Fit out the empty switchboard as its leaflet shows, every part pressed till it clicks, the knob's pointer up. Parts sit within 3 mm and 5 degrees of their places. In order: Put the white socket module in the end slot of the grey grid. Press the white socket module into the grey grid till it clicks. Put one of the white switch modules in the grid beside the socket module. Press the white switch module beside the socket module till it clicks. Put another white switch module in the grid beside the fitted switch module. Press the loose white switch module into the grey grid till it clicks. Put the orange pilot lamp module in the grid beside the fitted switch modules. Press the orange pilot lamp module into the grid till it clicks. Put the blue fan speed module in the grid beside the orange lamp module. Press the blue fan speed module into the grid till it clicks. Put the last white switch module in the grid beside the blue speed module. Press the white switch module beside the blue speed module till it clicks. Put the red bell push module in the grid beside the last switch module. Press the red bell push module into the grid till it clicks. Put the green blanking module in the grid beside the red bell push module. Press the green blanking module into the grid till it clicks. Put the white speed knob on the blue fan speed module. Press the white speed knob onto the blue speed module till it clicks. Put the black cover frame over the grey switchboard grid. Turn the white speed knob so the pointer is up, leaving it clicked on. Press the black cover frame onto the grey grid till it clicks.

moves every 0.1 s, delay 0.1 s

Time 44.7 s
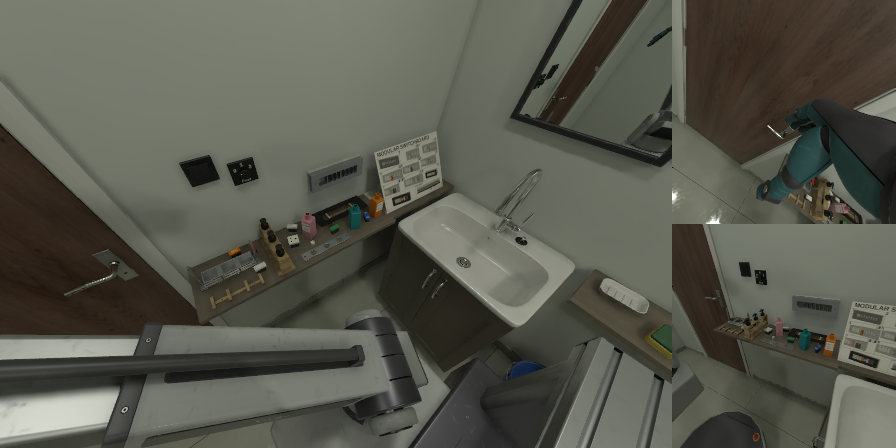C546 R341560259501600500439500579093t515490622i521603619m504605623r487605619l472601598e381523246

B481508500
hold
hold
hold
hold
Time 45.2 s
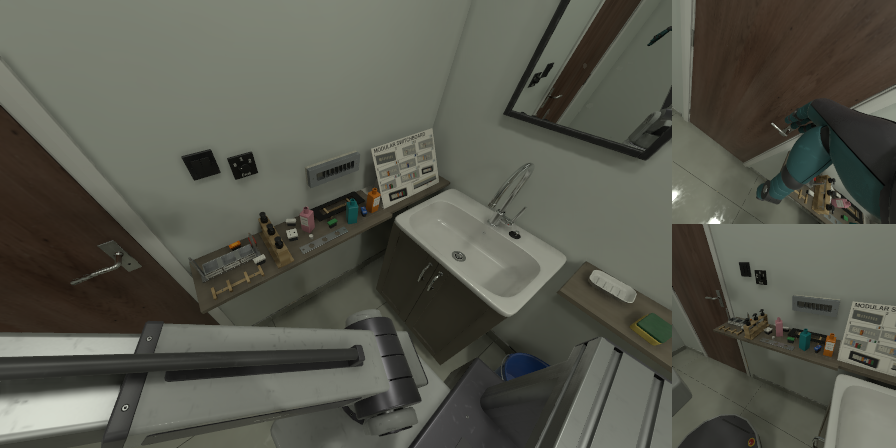C546 R340558264501600500439500579093t515490622i521603619m504605623r487605619l472601598e380521248

R501499500
Ri499500500m500497500
Ri498500500m500484501r500487503l500496502
R500500502i496500500m500454490r500461499l501477507
Ri495500500m501443474r502437478l506450499
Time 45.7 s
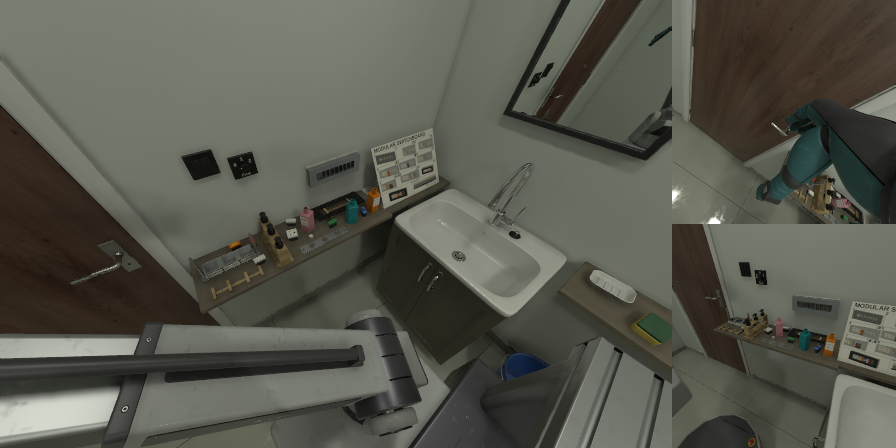C546 R340558263501600500439500579093t515490622i520603619m504594624r487597622l472599600e381521247

Rm503453465r503445462l509443479
Rr503468462l507459471
Rr501489478l504481475
Rm500497495r501497491l502494490
R501500503t500501500i500499500m500499498r501499496l503497492
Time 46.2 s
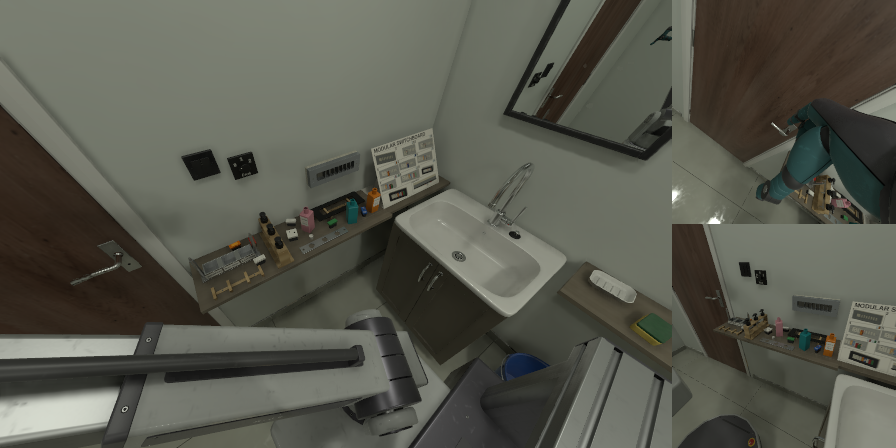C546 R340558263501600500439500579065t515490622i515603619m506537588r491532581l480534577e381521247

R507505511t500505500i500496501
R514513522t500508500i500493502
R522519533t500510500i500491503l501500499
R526522539t500510500
R529523543t500511500i500494501
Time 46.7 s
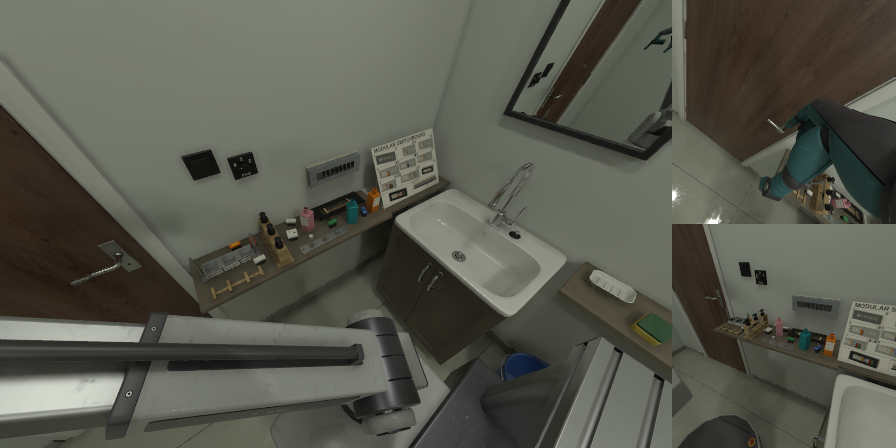C546 R347564273500600500439500579051t515499622i516595621m506536587r492532578l482532571e386526254

R529522544t500510500i500494501
R529521544t500502500i500492501
R528521544t499500500
R528521544t500499500
R528520544t500501500
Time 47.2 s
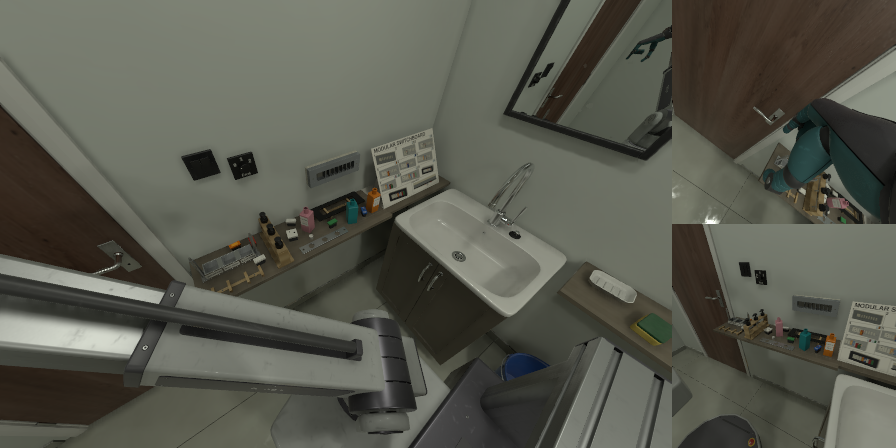C546 R362576295500600500439500579038t515508622i516585623m506536587r492532578l482532571e402538273

R529520545t500502500
R529520545t500503500
R529520544
R529519544
R529519545
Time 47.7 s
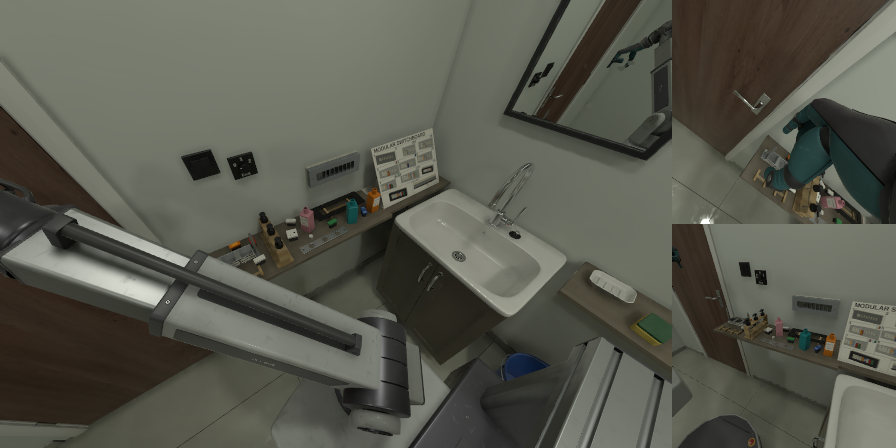C546 R377587317500600500439501579035t515511622i516584623m506536587r492532578l482532571e416549292

R528519544501499500500
R528520544501498500500
R529520545501497499500
R529521545501496499500
R529520544501496500500
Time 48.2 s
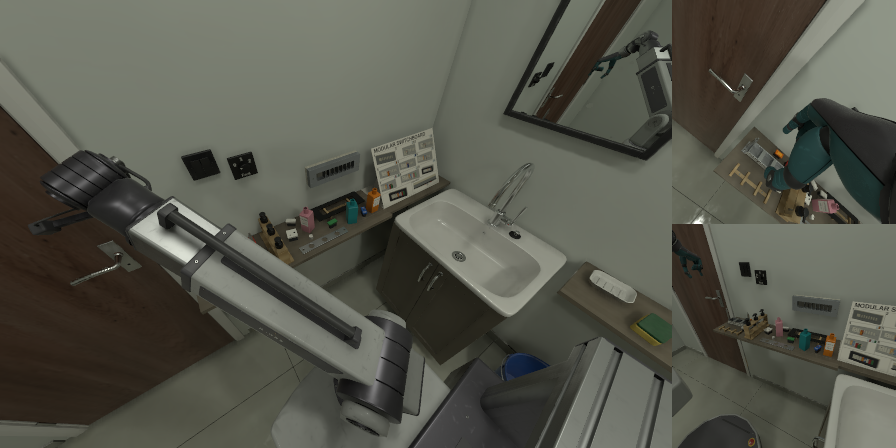C546 R393598340501600500436500577034t515511622i516584623m506536587r492532578l482532571e431559311

R530520543501496500500
R530521543501495500500
R529522543501494500500
R529522543501493499500
R530522543502492499500
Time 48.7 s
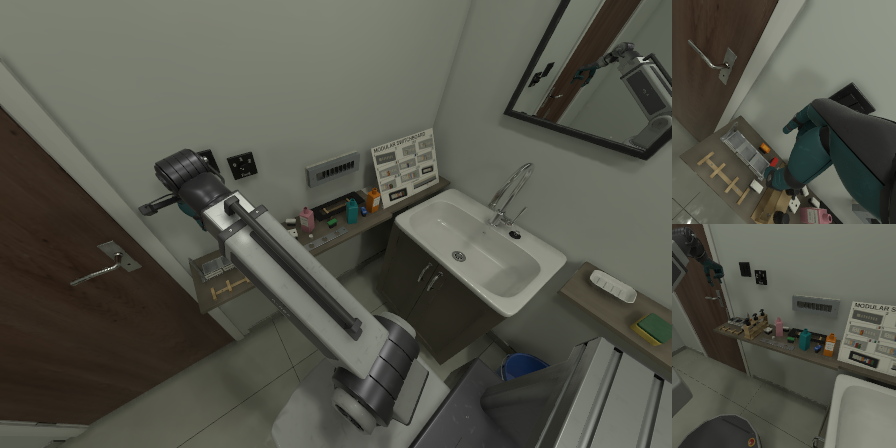C546 R408609363500600501428500570034t515511622i516584623m506536587r492532578l482532571e446570330

R530522543502490500500
R530523542502488500500
R529524541502487499500
R529525540502485499500
R529526539502484499500
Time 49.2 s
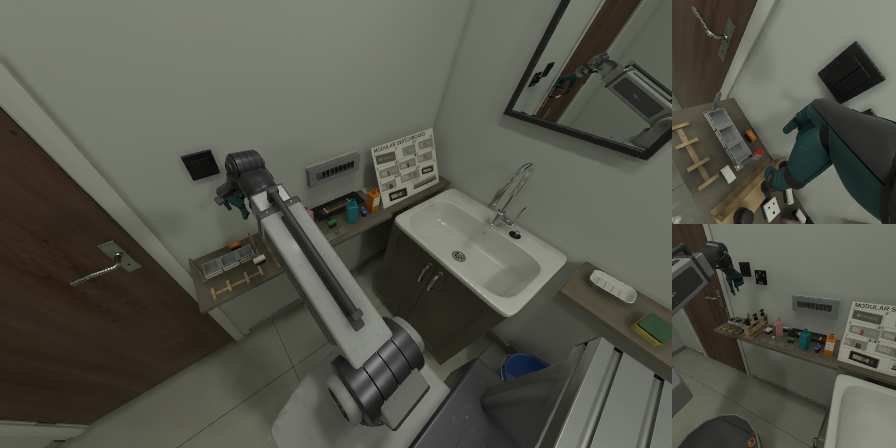C546 R421624383501600504415499552034t515511622i516584623m506536587r492532578l482532571e458582349

R528526537502483499500
R527526534502482499500
R524525530502481499500
R522525527502481499500
R521525524502481499500
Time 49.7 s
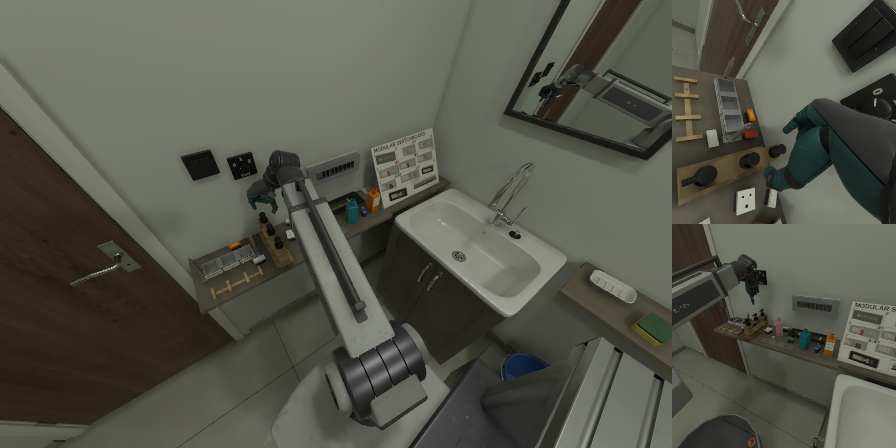C546 R435638401500600507402498521034t515511622i516584623m506536587r492532578l482532571e471593371

R520525521502481499500
R518527519502482499500
R517530517502482499500
R515536514502481499500
R514541511502482499500
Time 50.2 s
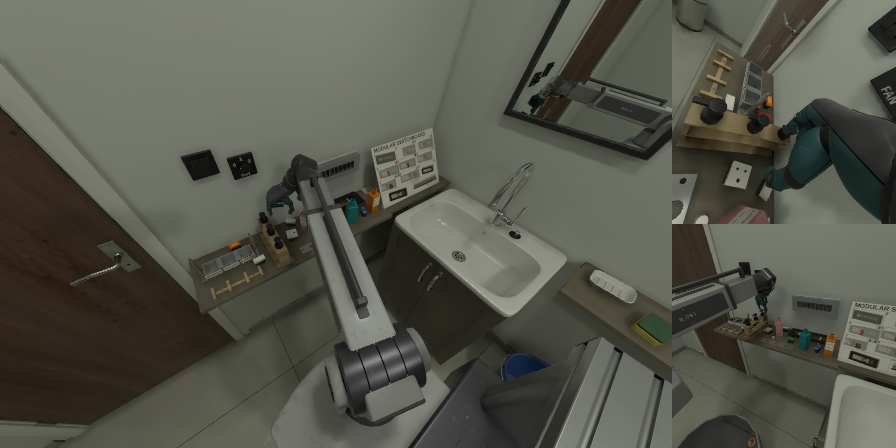C546 R445653411497599510401499487034t515511622i516584623m506536587r492532578l482532571e479604388

R509539507501486499500
R505533503501491499500
R501521501501495500500
R500510500500498500500
hold
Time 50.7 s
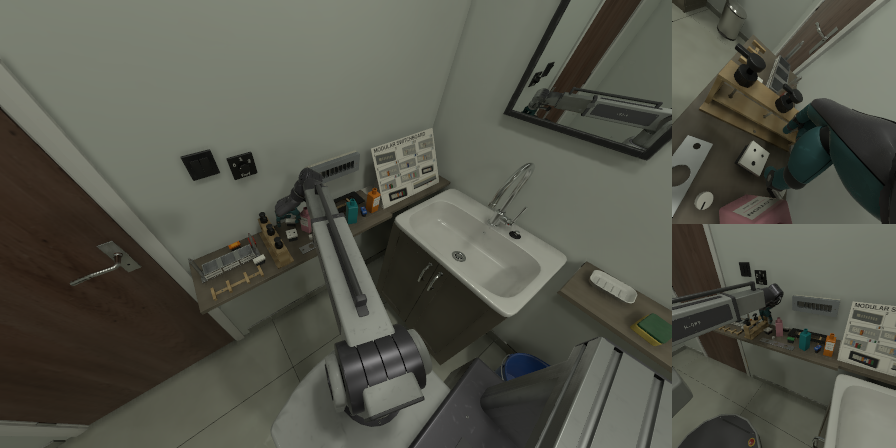C546 R448669413495599512405499468034t515511622i516584623m506536587r492532578l482532571e482619395

hold
hold
R501512501
R503525501
R504530501500499500500
R503528501
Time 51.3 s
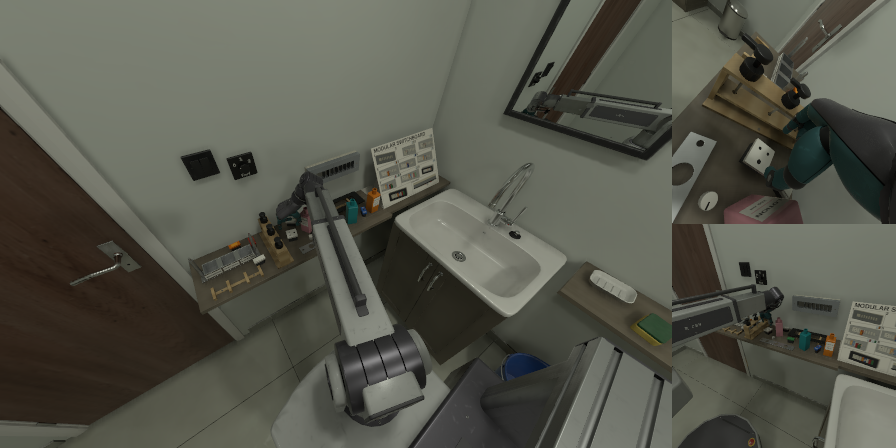C546 R449675413496599511405500468034t515511622i516584623m506536587r492532578l482532571e482624396

R502523501
R501518500
R500510501
hold
hold
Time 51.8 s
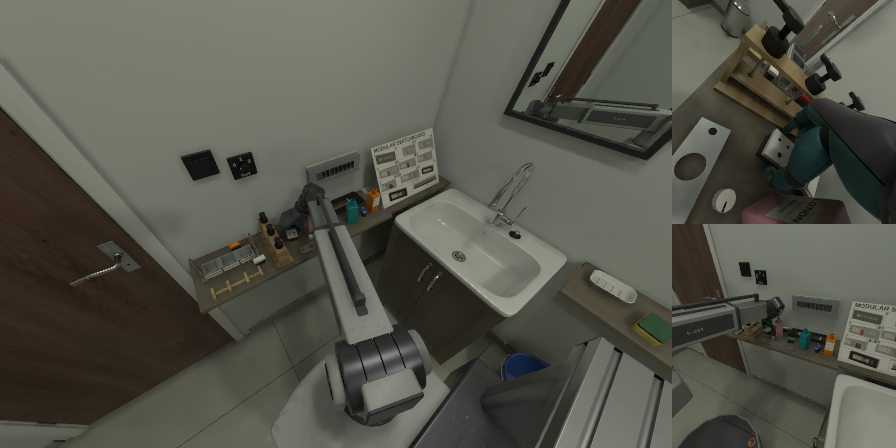C546 R450685413495599512406500467034t515511622i516584623m506536587r492532578l482532571e483633396

R500500500
Rt500499500i499495500
R500501500t500503500i499492500
R500502500i500492500
R500502501t500504500i500494500
Ri500495500
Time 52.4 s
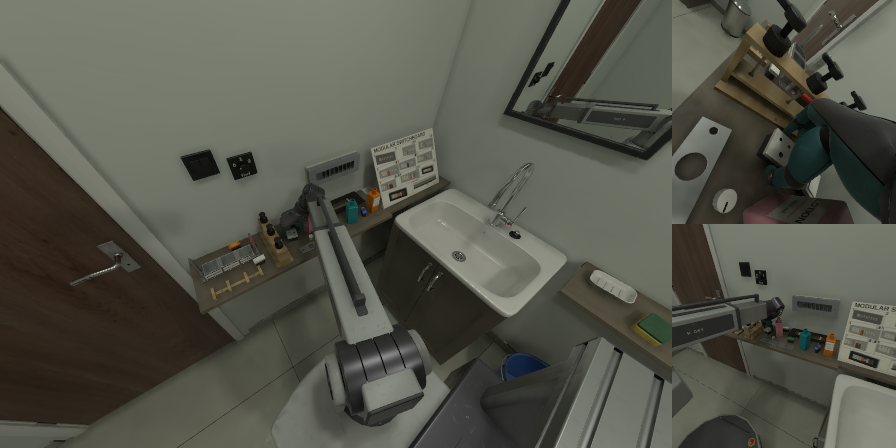C546 R450686413496599512406500467028t515513622i515577623m506536587r492532578l482532571e483633396

Rt500503500i500496500
Rt500503500i500497500
Rt500499500i500502500
R500498500t501506499i501494500m500499499r500499499l501500499
R500484500500504500500t501514497i501486498m500498496r500499496l501499496
R501468501500509501500t502521495i502479496l502499496
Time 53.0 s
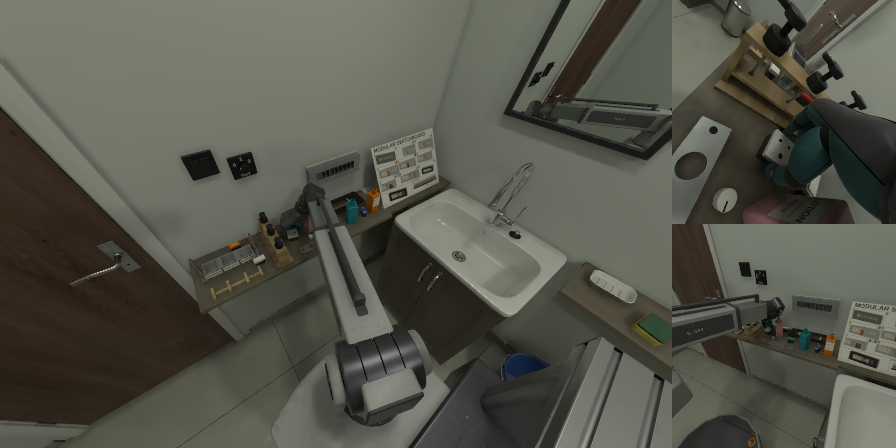C546 R450686413496599512406500467024t515516622i515574623m506536587r492531578l482532571e483633396

R504454502499517502500m500498496r500499496l502499496
R508448503496523503500t502521495i503480496m500498496r500499496l502500496
R511450505493527504500t501521495m500498496r500499496l501499496
R512456506491529505500m500499496r500499496l501499496
R513463507489529506500m500499496r500499496l501500496
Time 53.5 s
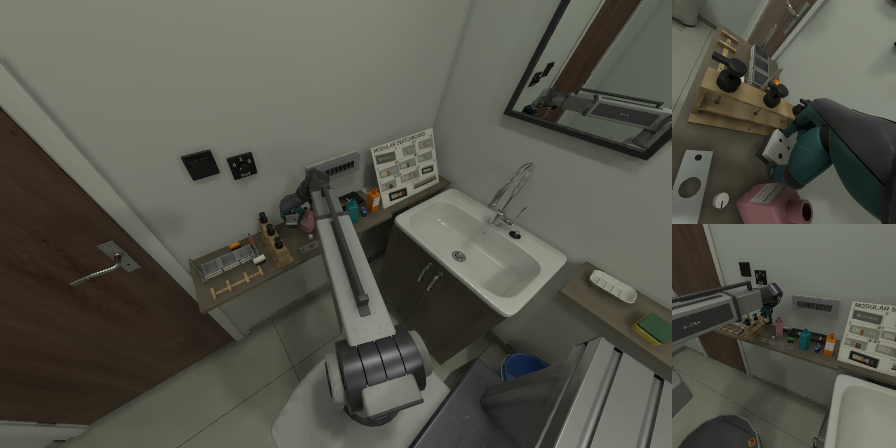C546 R453663414495600508400495499020t515517622i515572623m507533580r492530572l483531564e488615390

R513469507487529507500m500499496r500499496l501500497
R513475507486529508500m500499496r500499496l500500497
R513479507486528508500m500499496r500499496l500500498
R513482507486527509500
R513484507485527509500m500500497r500500497l500501499
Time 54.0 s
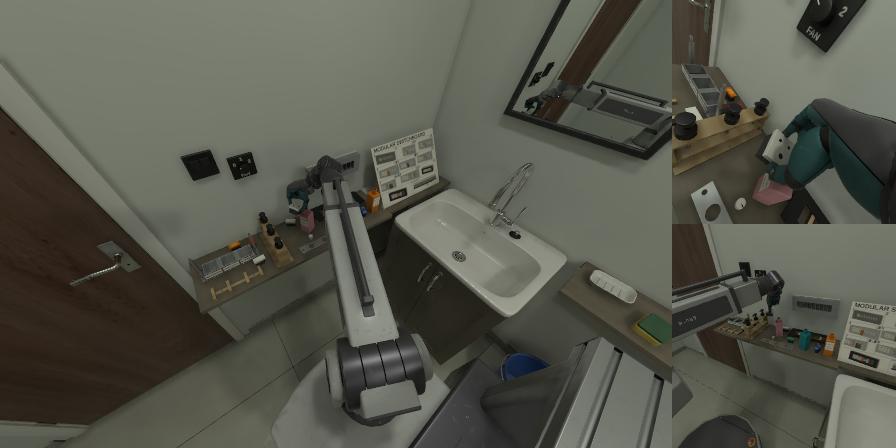C546 R460647416482598490415490552019t514517622i516572623m507532574r492528567l483530558e497605386

R512486507485527510500
R512488507485526510500
R513489506485525511500t503520495m500501498r499501498
R513491506484525512500
R513492506484525512500
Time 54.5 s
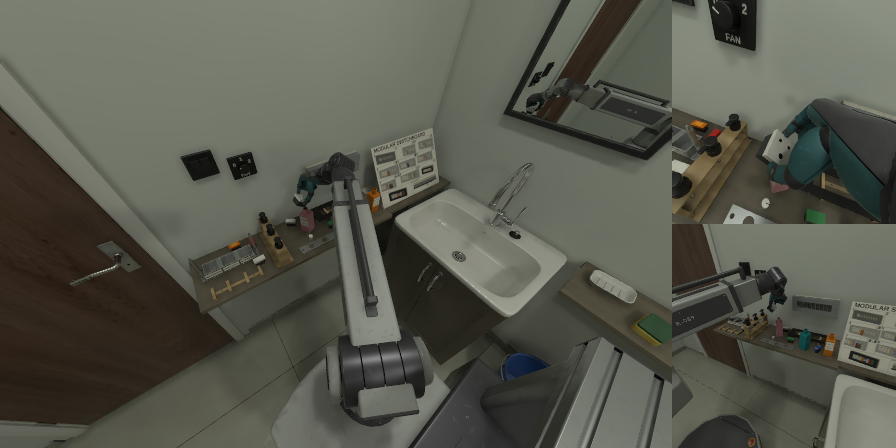C546 R466639419456587479451497587019t514518622i516572623m507532571r492528564l483531557e505602383

R512494506484525512500
R512495505484525513500
R512496505484525514500
R512497505484524514500
R512498506484523514500
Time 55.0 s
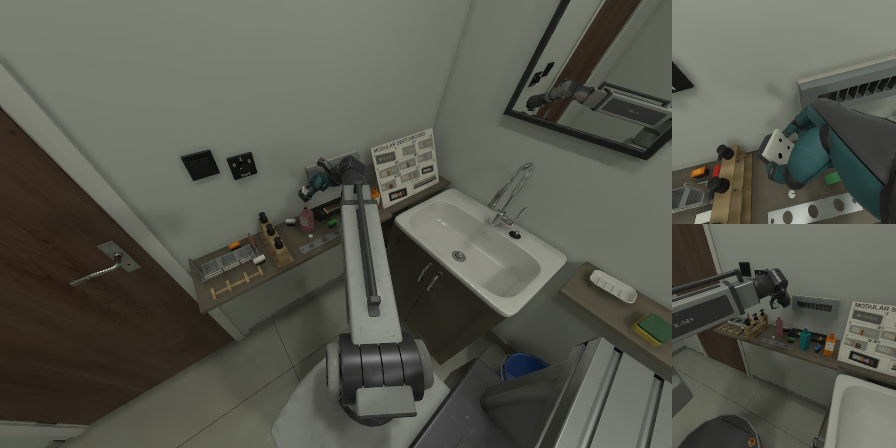C546 R472635422428567482494519598020t515518622i516572623m507533570r492529564l483531556e512603379

R512498506484523515500
R512499505484523515500
R512501505484523515500
R511502505484523516500
R511503506484523516500
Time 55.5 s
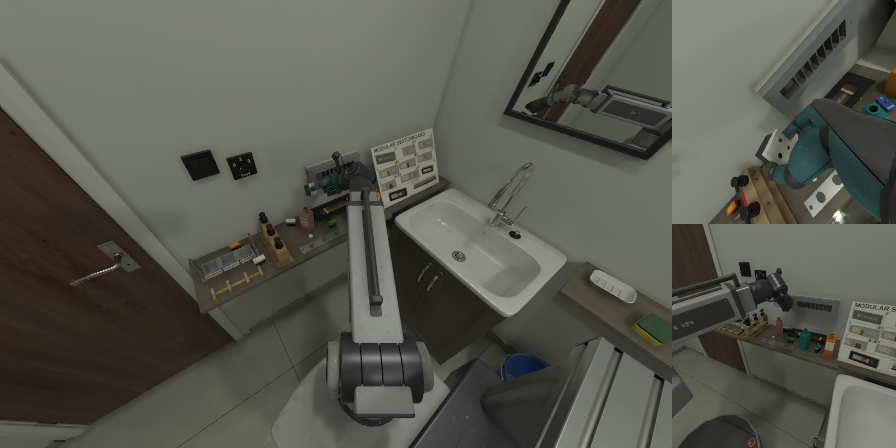C546 R478633425409541502524549584020t515518622i516572623m507533570r492529564l483531556e517605375

R512503506484522516500
R512504507484522517500
R512506507484522517500
R511507508484521517500
R511508508484521518500
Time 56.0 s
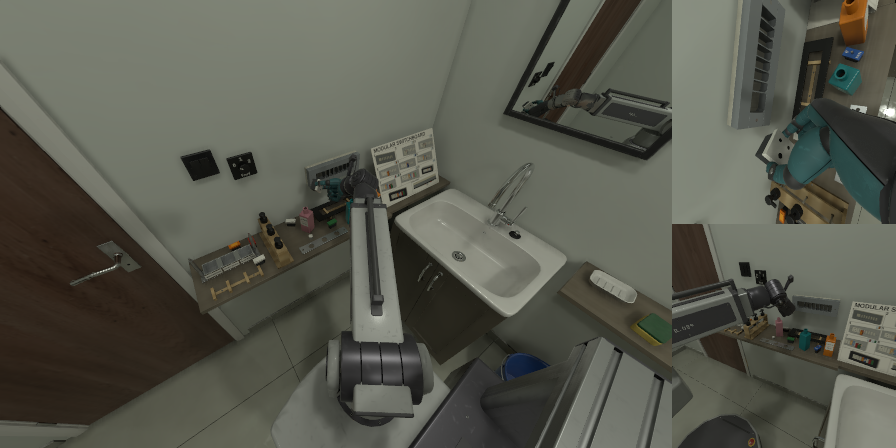C546 R484634429407517532532579552020t515518622i516572623m507533570r492529564l483531556e520609371

R511510510484522518500
R511511511484521517500
R511513514484521518500
R509515515484520518500
R504512515487516515500
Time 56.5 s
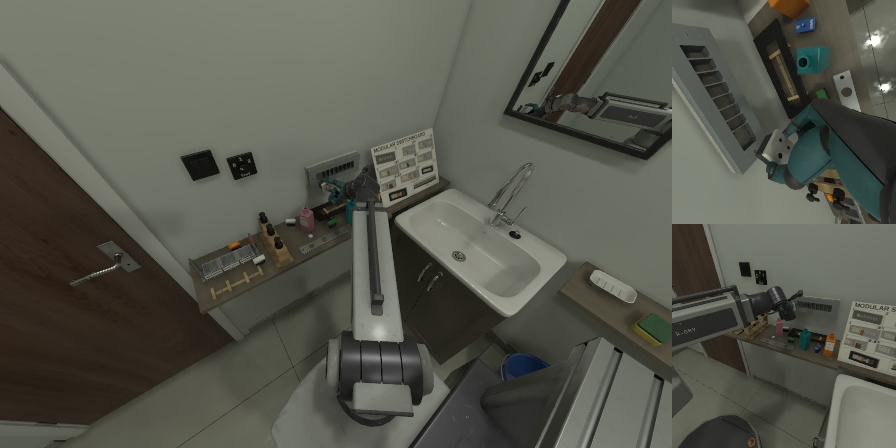C546 R491639436423502564515598516020t515518622i516572623m507533570r492529564l483531556e521613372

R498507514490511511500
R495503511494506506500
R495501508
R496500506
R496500505
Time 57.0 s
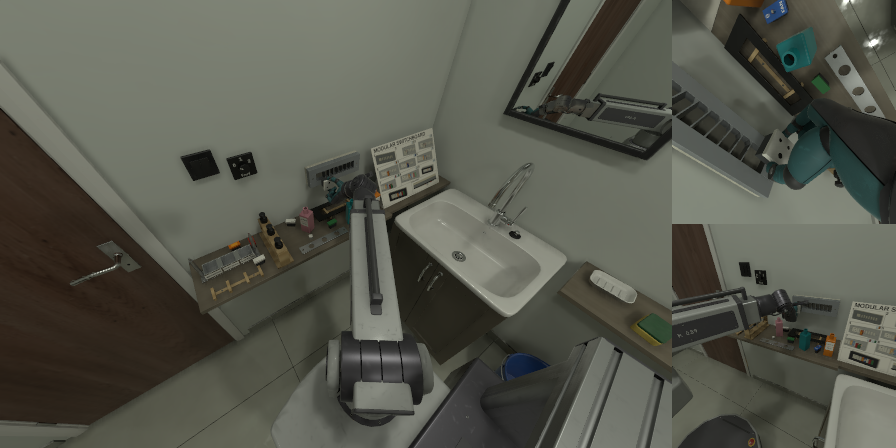C546 R492643442435500576499600499020t516518622i516572623m507533570r492529564l483531556e519616377

R497500504
Rt500520496i502479496
R499500502
hold
hold
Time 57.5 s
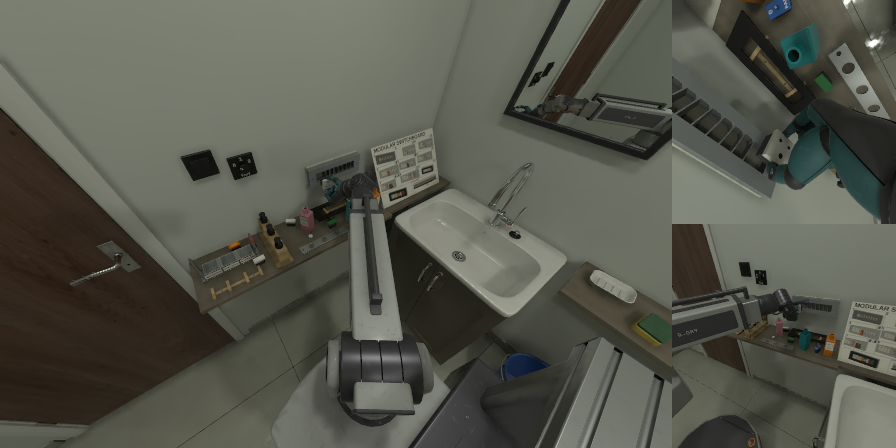C546 R491643444435500576500600499020t514518622i515572623m507533570r492529564l483531556e519616379

hold
R498498505501497499500
R497497510501493499500
R496498512501493499500t503520495
R496500510500495500500
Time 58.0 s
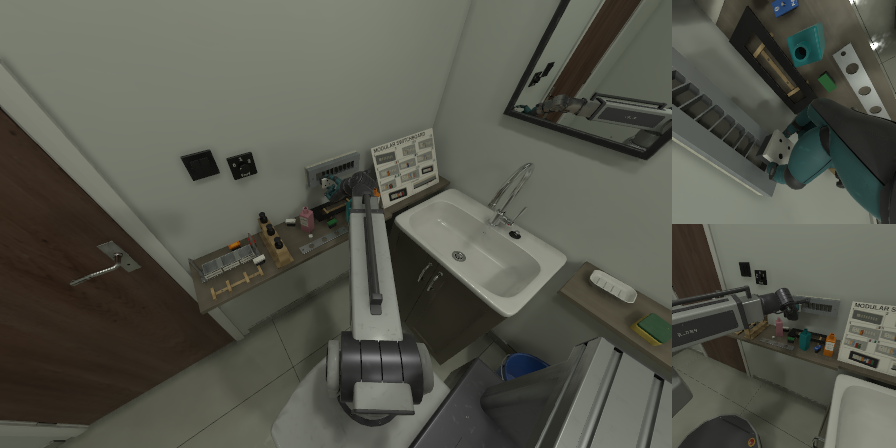C546 R490642446432500573501600500020t514518622i515572623m507533570r492529564l483531556e519615382

R494500509500496500500
R493500508500497500500
R494500507
R496500506
R498500505
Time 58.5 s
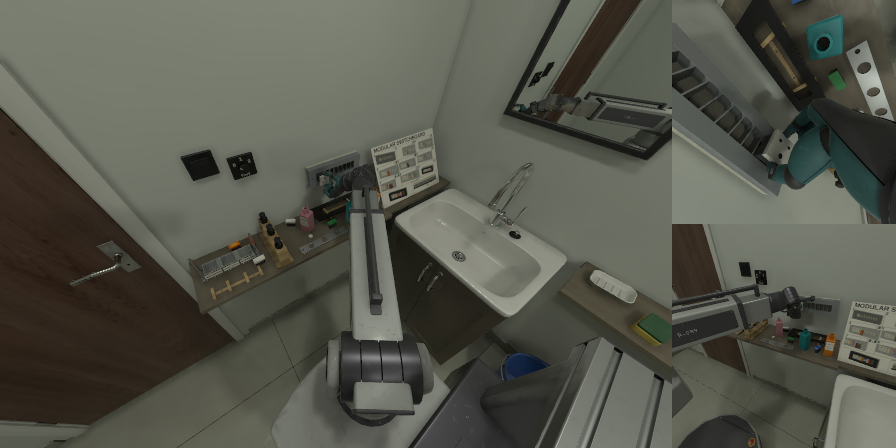C546 R487642450427500568501600501020t515518622i515572623m507533570r492529564l483531556e519615388

R500501504
R500502503500502500500
R499501502500504500500
R497500501500506500500
R496500500500506500500
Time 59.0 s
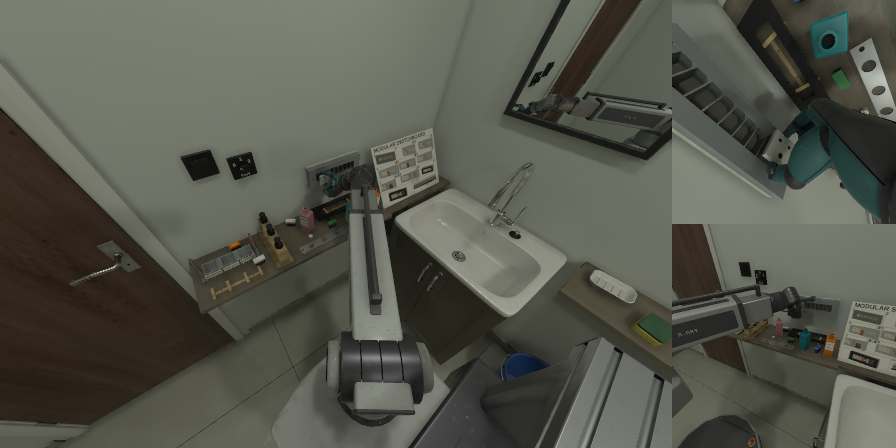C546 R487642452429500570501600501019t515518622i515572623m507533570r492529564l483531556e518615389

R495499501500504500500
R496499502
hold
hold
Rt501519495
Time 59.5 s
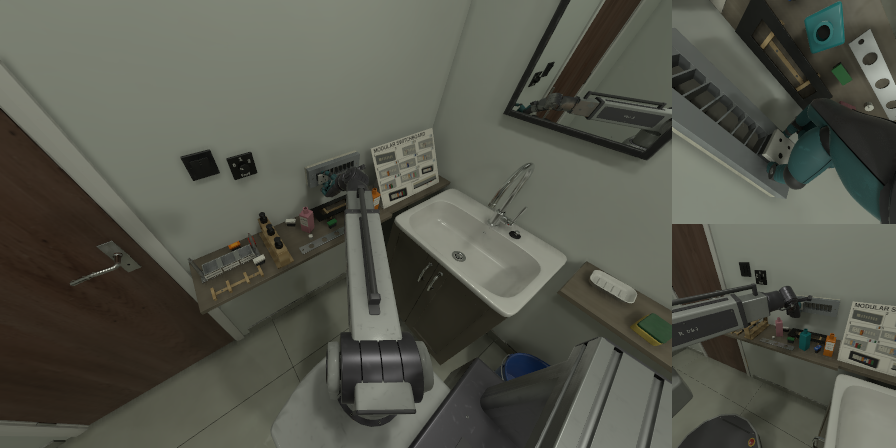C546 R486642452433500574501600501019t515518622i515572623m507533570r492529564l483531556e515615387

hold
R499500501
R497500505
R495500508t500514497i502484497r500500499
R496500506t500505499i501494499
Rt500499500i500501500r499500500
Rr499500500
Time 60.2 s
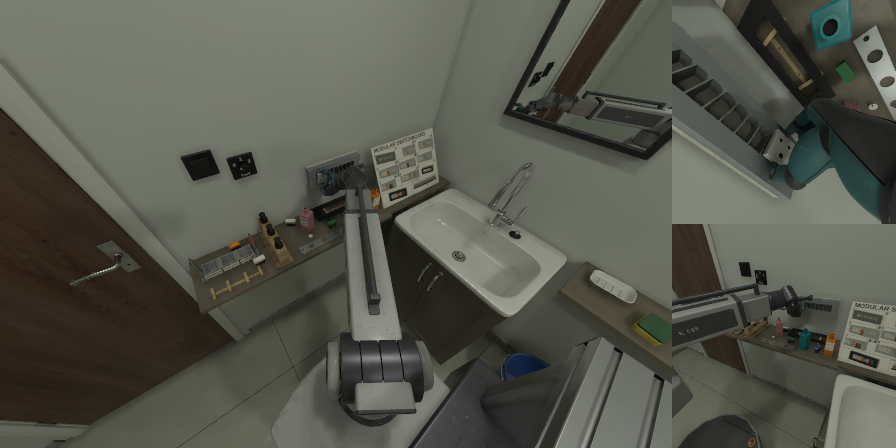C546 R485642454433500574501600501020t514518622i515573623m507533570r492529564l483531556e514615389

Rt501499500r500500499
Rt500498500i500499500r500500499
Rt500496500i500502500
Rt500492501i500508500m500500504r500500503l500500504
Rt501491500i500509499m500501507r500499505
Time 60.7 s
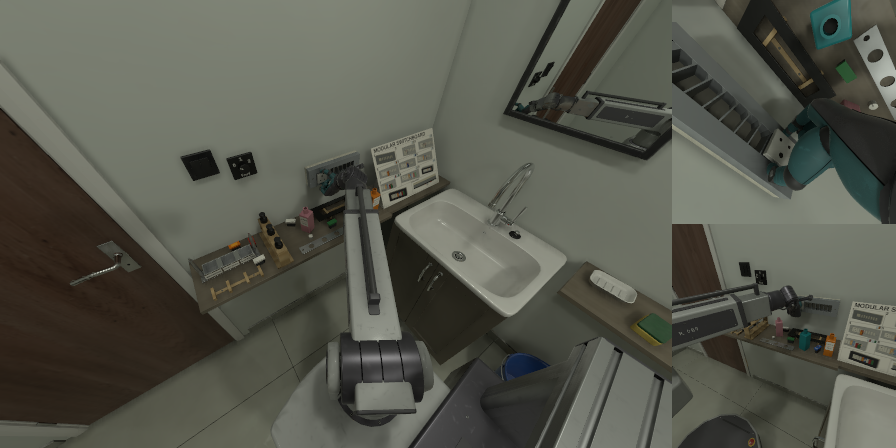C546 R484642454433500574501600501024t514515621i515576623m507533570r492529564l483531557e514615389

Rt501492500i500505500m500502512r500502509l500500507
R499500501t501494500m500502507r500502507l500501509
R503500494t501497500m500502506r499503507l500501509
R508501488t501499500i500499500r500501503
R508503488t500503500m499501503r500501503
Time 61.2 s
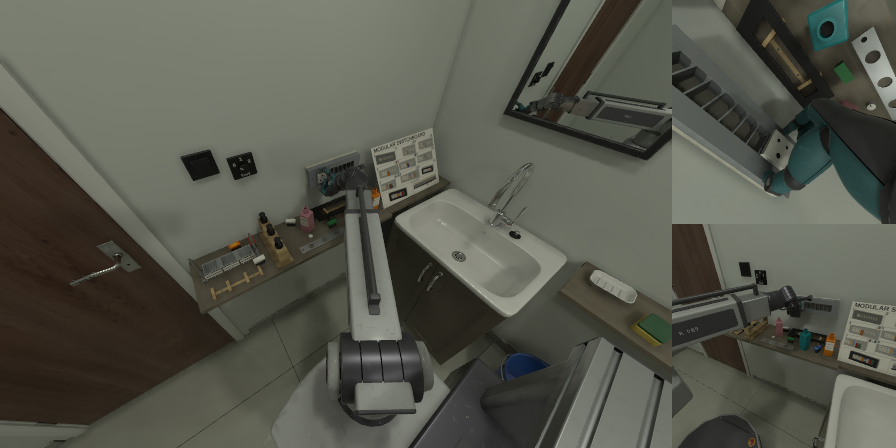C546 R486642452433500574501600501038t515506622i515583623m507535582r491531576l482532568e515615388

R505507492t499505500m499501503r500500501l500501502
R501517497t499506500
R498525500t500504500m500501502
R496519504m500501502
R495507507
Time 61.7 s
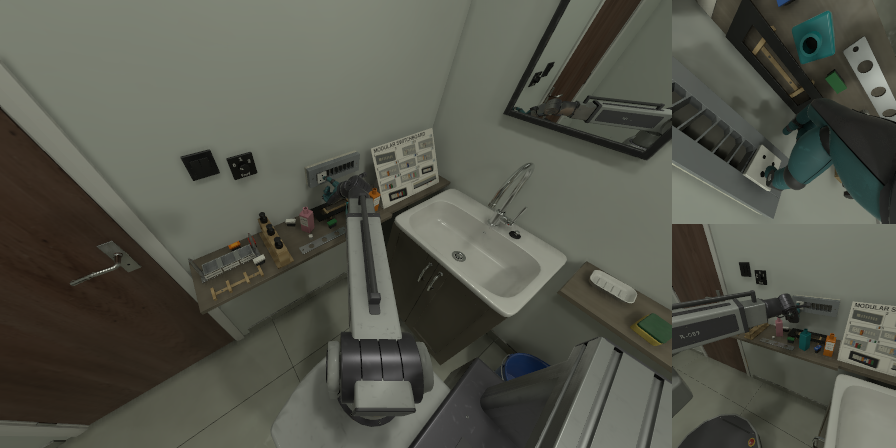C546 R487649449433500574501600501032t515512622i515583623m506536585r491531578l482532570e517620384

R493501510m500500501
R492500512
R493500511
R491501512499500499500
hold
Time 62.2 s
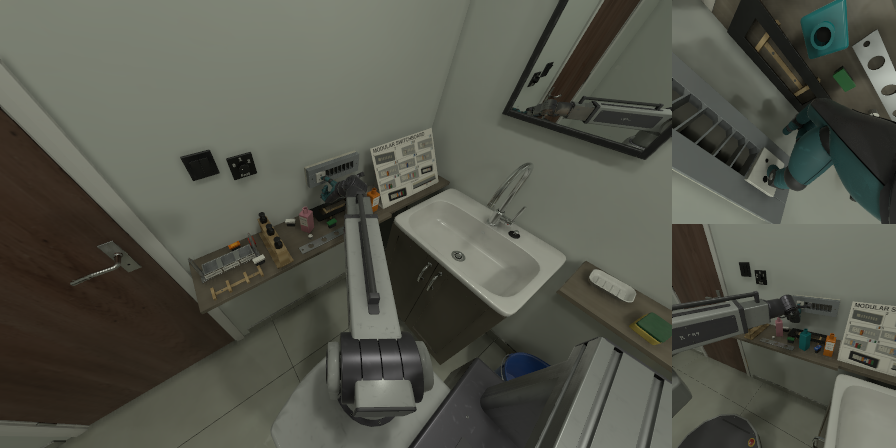C546 R485649453433498574500600502030t513514621i515583623m506536587r491531578l482532570e514622389

Rt504497502
R491502510
Rt505497502
R492501508t505495502i500501500
R497501497497499497500t506494502
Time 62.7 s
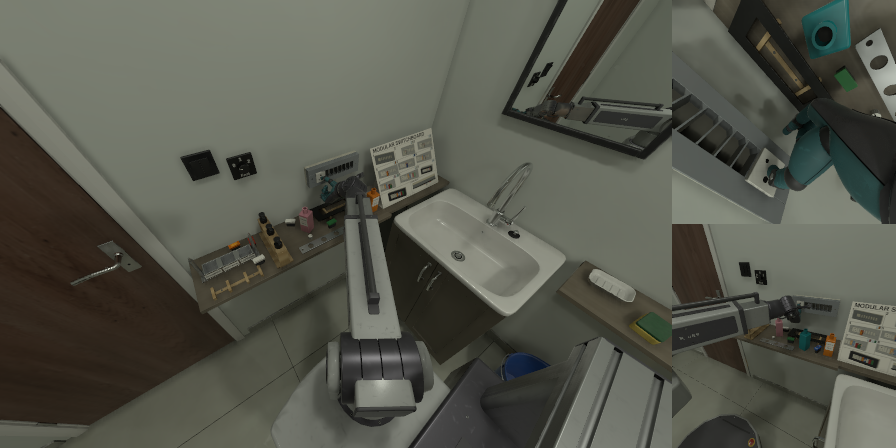C546 R487649453434497575499600503030t513514621i515583623m506536587r491531578l482532570e516623389

R502499484496498495500i500501500
R496493468496494490500t503495501
R485488456496491486500t498500499
R475487455496489484500t497502499
R470489460497489484500t497503499
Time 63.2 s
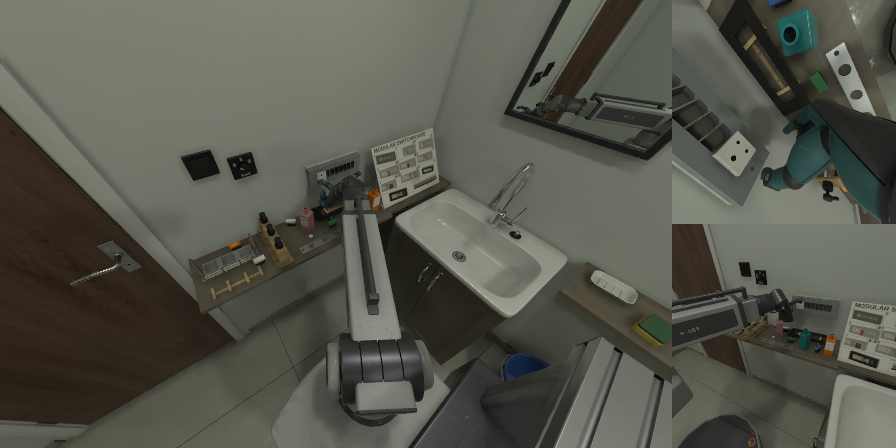C546 R481647438427511568514599499036t517509623i515584623m506536587r491531578l482532570e513617378

R470491465497488484500
R471492468497488484500
R473493471497488484500
R474494474497488484500
R475495476496488484500
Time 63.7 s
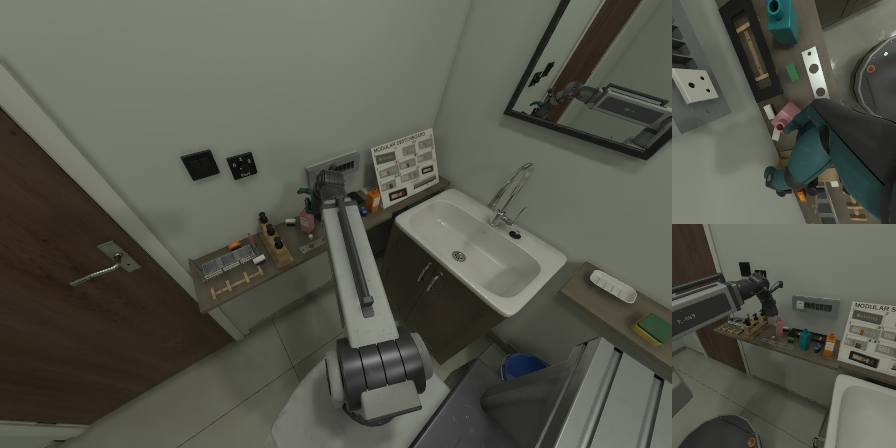C546 R467644420422537551543590500034t515511622i515584623m506536587r491531578l482532570e498606368

R475496477496488484500
R476497478497488484500
R477498480497488484500
R477499481497489484500
R477499482497489484500
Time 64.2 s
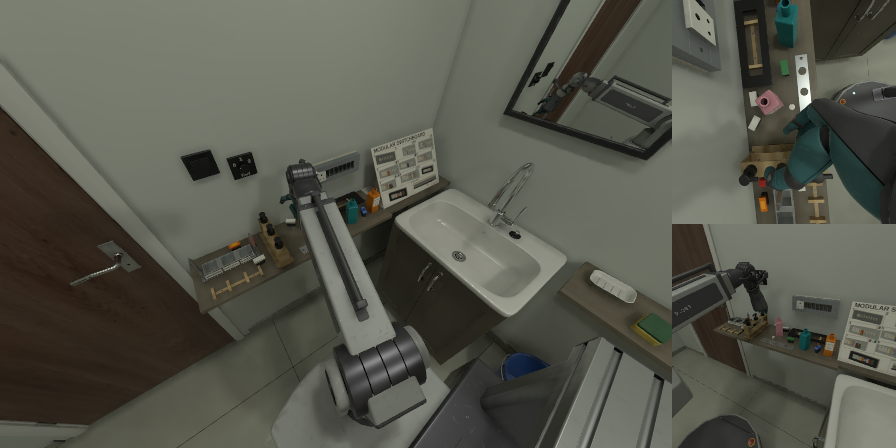C546 R455643407428562532567574507034t515511622i515584623m506536587r491531578l482532570e482598364

R478500482497488484500
R479501483496488484500
R479502484496489485500
R478503485497489485500
R478505485497488484500
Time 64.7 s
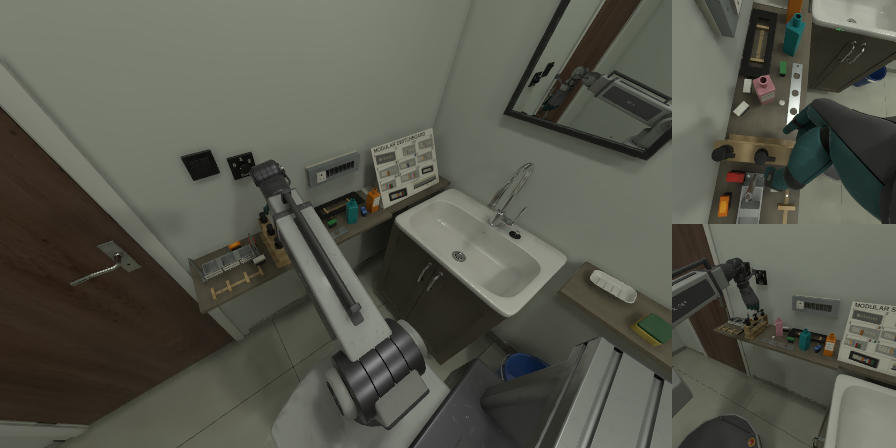C546 R444643397445582514583553519034t515511622i515584623m506536587r491531578l482532570e463594361

R479506485497488484500
R479508486497489484500
R479509486497489485500
R479512486497489485500
R479515486497489484500
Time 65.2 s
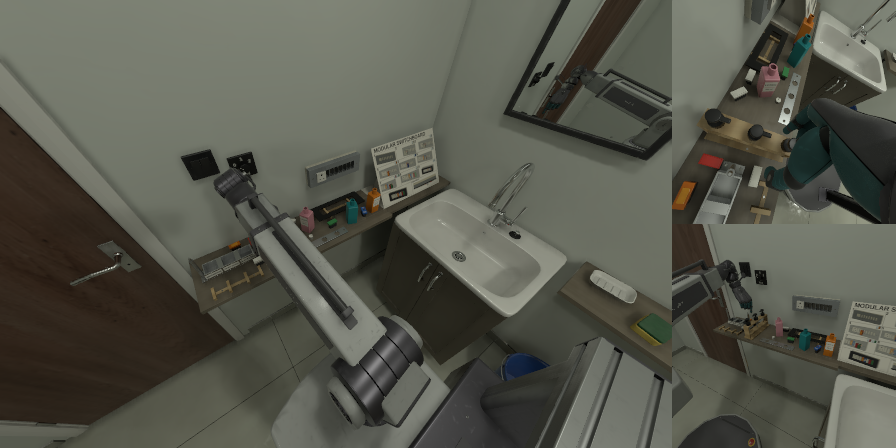C546 R434648388469595500589528536034t515511622i515584623m506536587r491531578l482532570e443597357

R478521487497489484500
R478527488496489485500
R481538490496489485500
R484545492497490487500
R490543495498493490500
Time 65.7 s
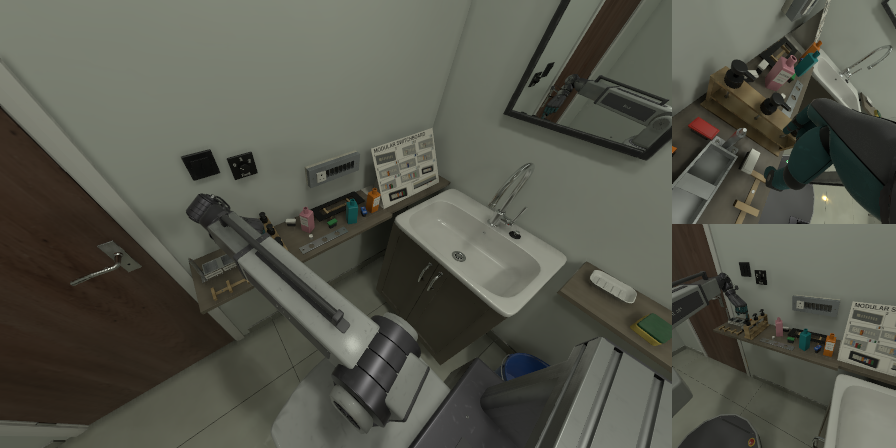C546 R427661382499600491585506552034t515511622i515584623m506536587r491531578l482532570e426608353

R495534499499496494500
R499520501
R500508501500499500500
hold
hold
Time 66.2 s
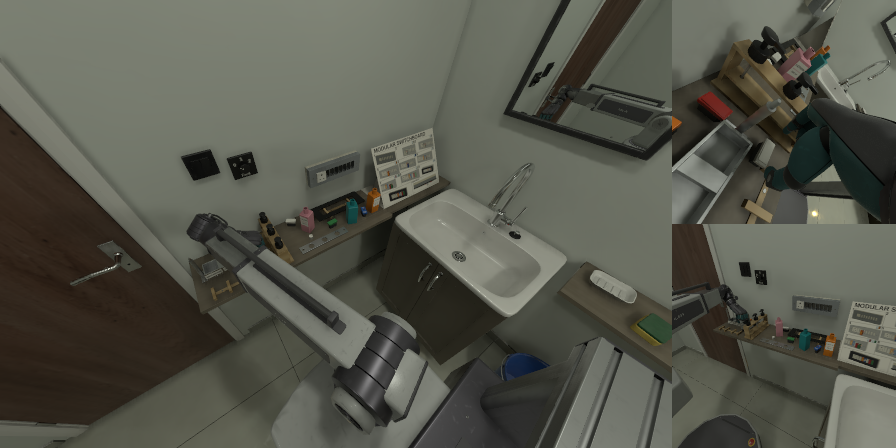C546 R425673381507599490582500557034t515511622i515584623m506536587r491531578l482532570e420622351

R501500501
hold
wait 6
R501508502
R502516502
R501518502
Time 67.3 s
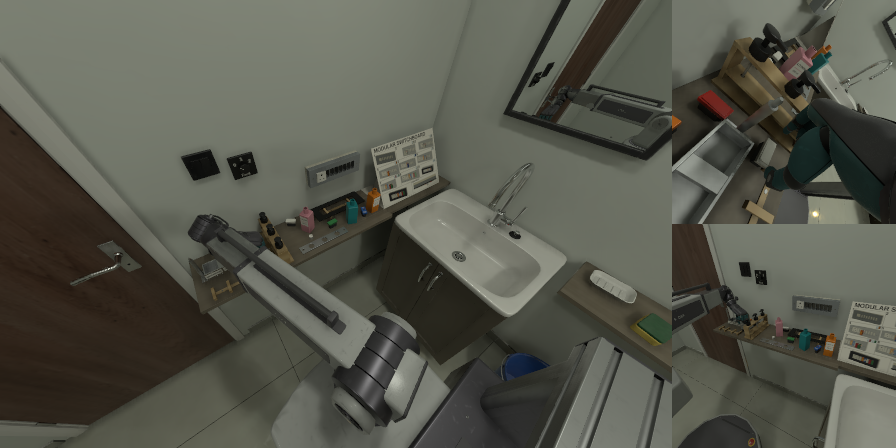C546 R425675381507599490582500557034t515511622i515584623m506536587r491531578l482532570e421623351

R500516501
R500514501
R501511501
R501506501
hold
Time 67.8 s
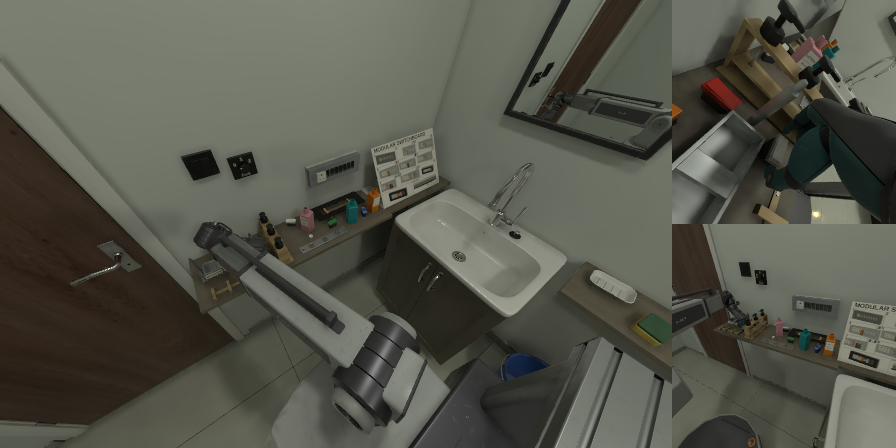C546 R426683381507599490582500557034t515511622i515584623m506536587r491531578l482532570e421630352

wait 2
R500501501t500502500i500497500
R500503501t500503500i500496500
Rt500503500i500496500
Rt500503500i500495500
Ri500495500
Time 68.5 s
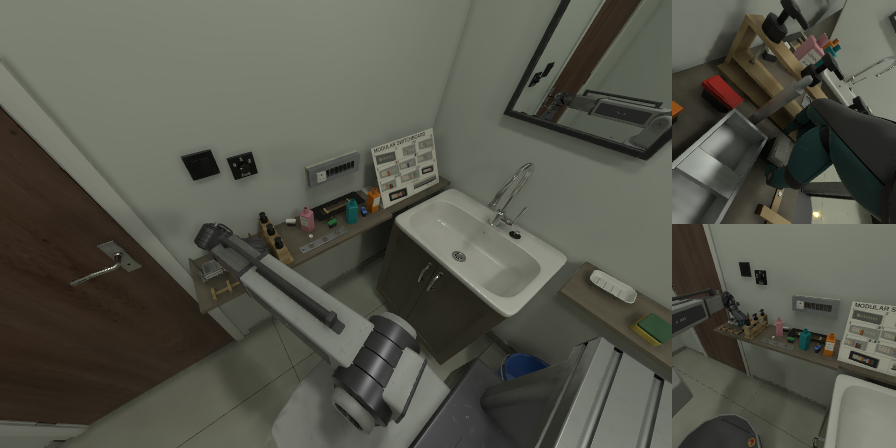C546 R426684381507599490582500557030t515513622i515580623m506536587r491531578l482532570e421631352

Rt500503500i500495500
Ri500495500
R500497501t500503500i500495500
R501484501t500499500i500499500
R502469502t501506499i501493499m500500499r500500498l501500499
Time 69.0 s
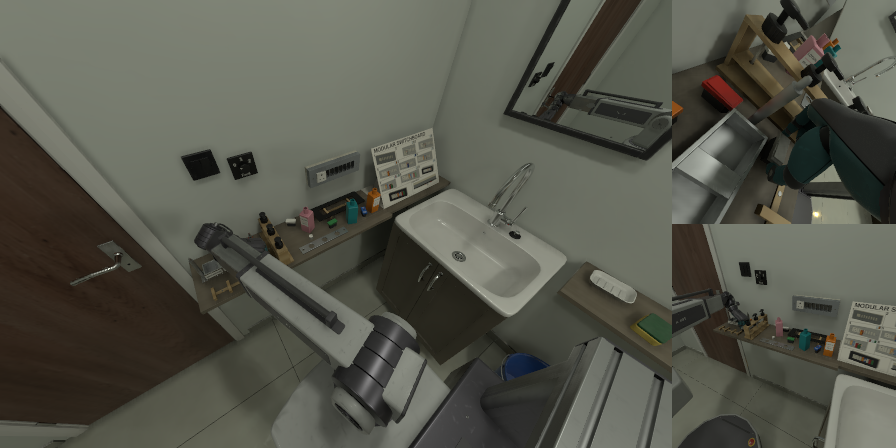C546 R426683381507599490582500557024t515516622i515574623m506536587r491531578l482532570e421630352

R505456505t501515497i501485498m500498496r500499496l501499496
R509450507t501520495i502481496
R513448510m500498496r500499496l502499496
R516448512t502521495i503479496m500498496r500499496l502500496
R521450515500502502500m500498496r500499496
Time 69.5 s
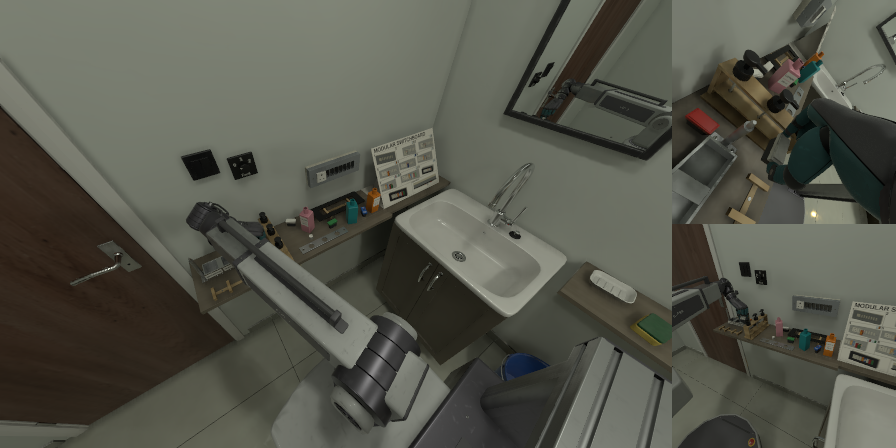C546 R429661384507599490582500557021t515518622i515572623m506534583r492530575l483531566e424611353

R525452517501504504500m500499496r500499496l501499496
R529455519501506507500m501499496r500499496l500499496
R532459521502507510500m501499496r500499496
R534464521502509512500m500499496r500499496l500500497
R534470520503511514500m500499496r500500496
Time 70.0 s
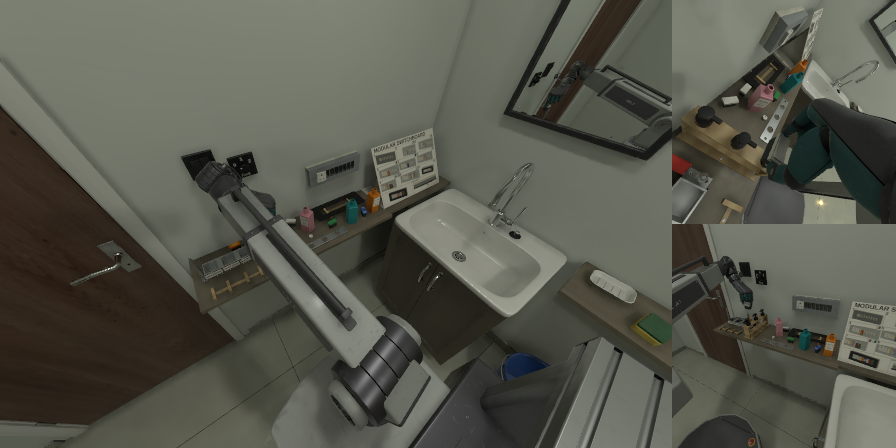C546 R442636392495600492586508551019t515518622i516572623m507532577r492529569l483530559e439589361

R532476519503511515500
R529482517503511515500m500500497r500500497
R527487515503511514500
R525490514503511514500
R523493514503511515500m500501498r500500497
